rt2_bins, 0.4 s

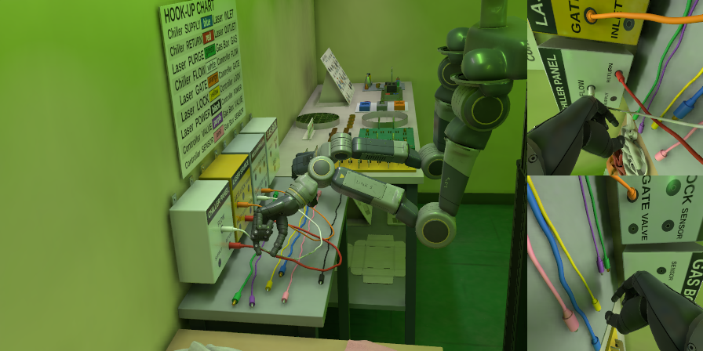R 572 -294 49, 16 -69 -71, 98 18 6, 9, tips 16 30 124, 15 64 125, 6 44 74, -10 40 66, -22 39 59. L 563 335 104, 3 71 -70, -100 -1 -6, 9, tips 15 -30 124, 15 -64 126, 6 -44 74, -10 -40 66, -21 -39 59. Base. Camera 266 1499 730, 23 -91 -34, -97 -21 -8

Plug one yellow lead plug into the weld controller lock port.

0 127 129 112 128 128 128 232 128 128 128 128 128 128 128 128 128 128 128 128 128 128 128 127 130 86 128 128 128 233 128 128 128 128 128 128 128 128 128 128 128 128 128 128 128 128 128 128
